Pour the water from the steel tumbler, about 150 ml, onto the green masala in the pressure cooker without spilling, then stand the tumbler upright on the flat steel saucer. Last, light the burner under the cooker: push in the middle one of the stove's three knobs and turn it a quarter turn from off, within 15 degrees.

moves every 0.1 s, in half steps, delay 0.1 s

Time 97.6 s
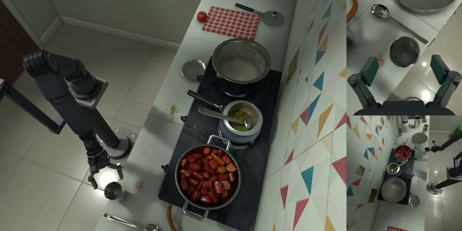C563 R421737299523570433405500467096e396628363

R502510496
R504524491
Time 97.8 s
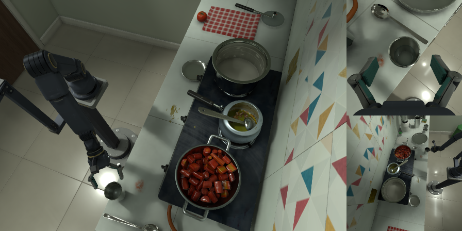C563 R421737299523570433405500467096e396628363

R508544482
R511558474
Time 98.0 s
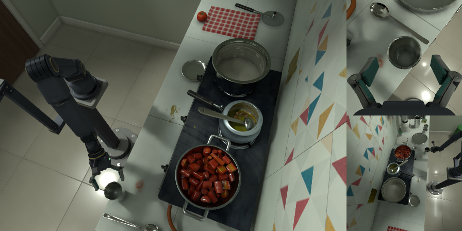C563 R422741297523570433405500467096e397630360

R510560474
R508554477
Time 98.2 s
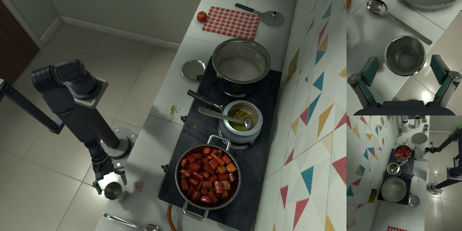C563 R423748294523571433406500467096e399635355

R506542483
R503528488
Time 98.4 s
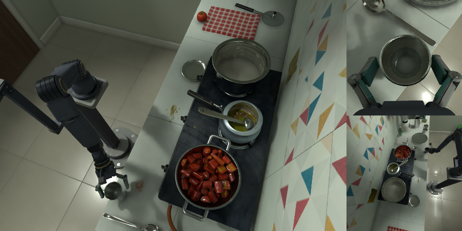C563 R424753292523571433406500467096e400641350

R500514496
R500504500
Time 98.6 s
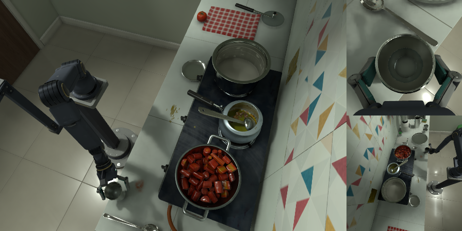C563 R424756291523570433406500467096e401644347

R500500500
R500500500502500501460
R500500500500500500460
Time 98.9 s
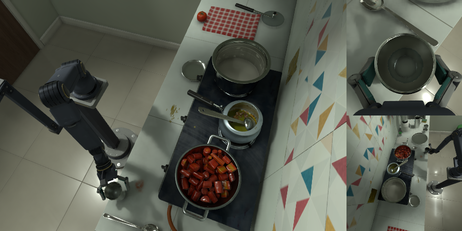C563 R424756291523570433406500467096e401644347

R500500500500500500460
R500500500
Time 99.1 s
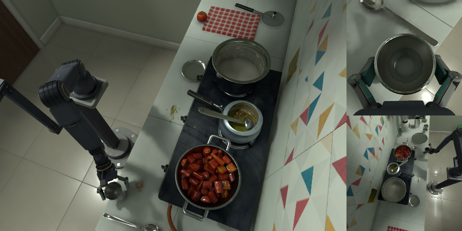C563 R424756290523571433406500467096e401644347

R500498500500500500460
R500500500500500500460
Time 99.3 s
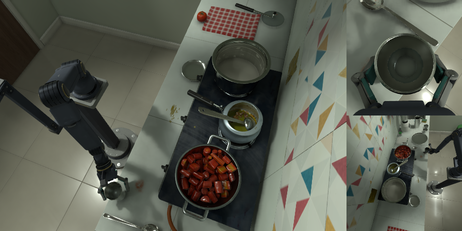C563 R424756291523571433405500467086e401644347

R500500500500500500460
R500500500500500500460
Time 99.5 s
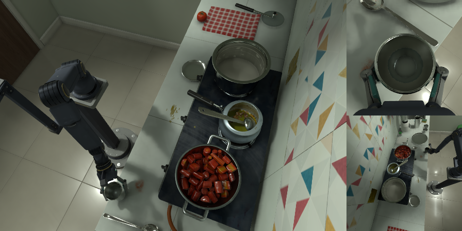C563 R424756291523571433405500467069e401644347

R500500500500500500490
R500500500500500500490
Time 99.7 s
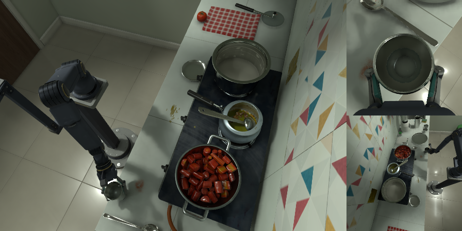C563 R424756291523571433405500467065e401644347

R500500500500500500490
hold
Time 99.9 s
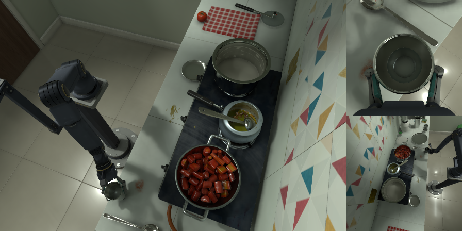C563 R424756291523571433405500467065e401644347

hold
hold
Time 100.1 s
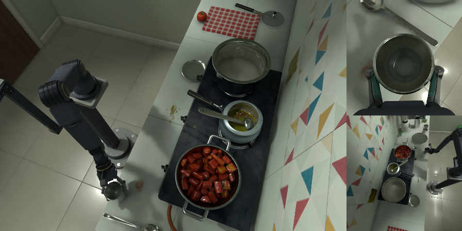C563 R424756291523571433405500467065e401644347

hold
R502490501
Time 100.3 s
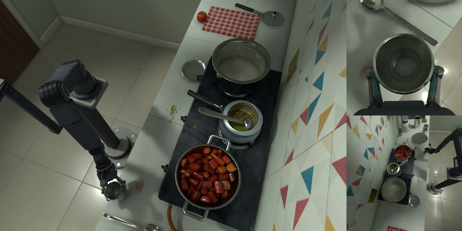C563 R424756291523571433405500467064e401644347

R504478502
R508460501500498500500
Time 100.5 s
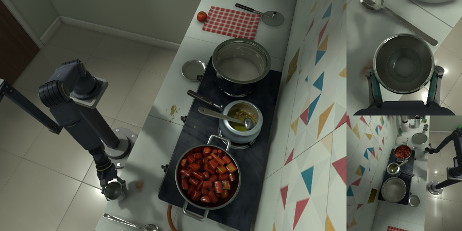C563 R424755291523571433405500467064e401643348

R515442507500496500500
R528426515502492501500
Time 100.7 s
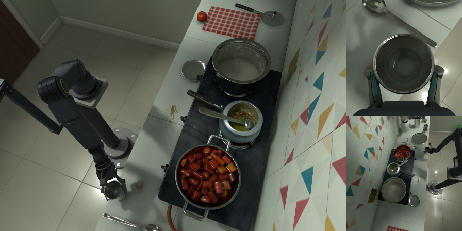C563 R425751291523571434406500467064e401640350

R542420523503488503500
R555418529503484503500
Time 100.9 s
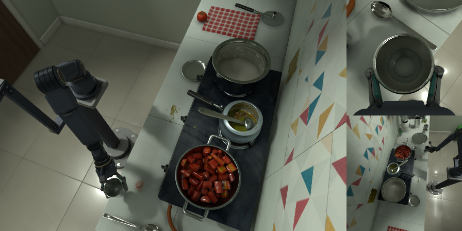C563 R428743293525572435407500464064e401634356

R564422533503480503500
R570426536503478503500
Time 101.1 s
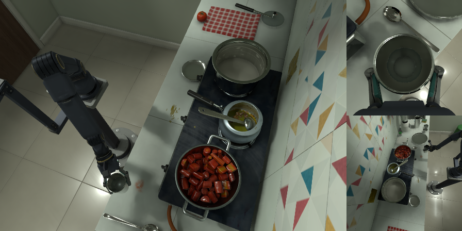C563 R434734296528573437409499459064e401628365

R573428537503478503500
R575432538501478503500
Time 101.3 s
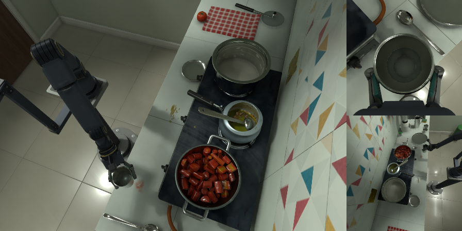C563 R441726300531574441413498451064e401623372

R578434537501478503500
R580436536501478503500
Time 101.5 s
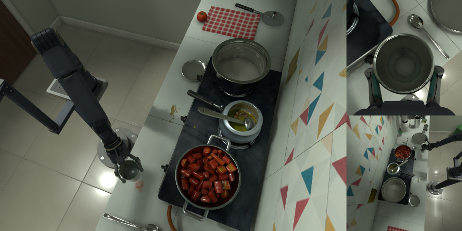C563 R449719305535575444417497444064e402621379

R582438537499478502500
R585440536499476502500
